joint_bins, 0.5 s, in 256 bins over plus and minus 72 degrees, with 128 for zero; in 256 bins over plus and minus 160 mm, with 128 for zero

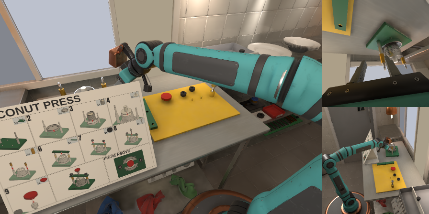R joints -27 -10 107 10 40 -14, 619 315 159, 56 41 -72, -59 81 0, 52. Base. Camera 4 398 533, 70 -30 -64, -39 -92 1

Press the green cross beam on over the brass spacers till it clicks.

127 129 122 110 163 162 120 128 128 128
